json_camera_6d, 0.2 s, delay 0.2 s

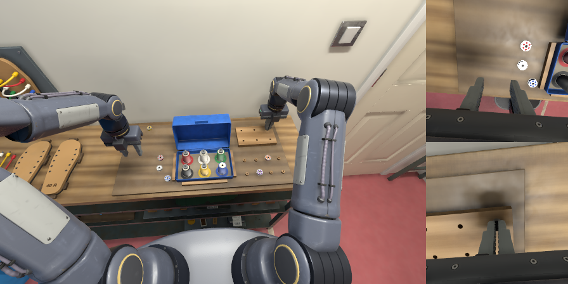R 258 -73 881, 0 59 80, 100 -5 4, 4. L -290 38 683, 0 60 80, 100 -5 4, 40. Base. Head -4 53. Camera 716, 0 -59 -80
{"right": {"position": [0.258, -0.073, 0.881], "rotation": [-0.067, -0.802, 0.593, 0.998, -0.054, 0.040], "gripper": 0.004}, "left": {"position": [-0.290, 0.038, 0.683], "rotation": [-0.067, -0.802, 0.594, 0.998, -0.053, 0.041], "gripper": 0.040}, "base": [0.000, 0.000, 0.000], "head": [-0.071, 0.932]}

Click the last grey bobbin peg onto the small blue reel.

{"right": {"position": [0.248, -0.081, 0.854], "rotation": [-0.066, -0.802, 0.594, 0.998, -0.053, 0.039], "gripper": 0.000}, "left": {"position": [-0.290, 0.037, 0.683], "rotation": [-0.067, -0.802, 0.594, 0.998, -0.053, 0.041], "gripper": 0.040}, "base": [0.000, 0.000, 0.000], "head": [-0.068, 0.930]}
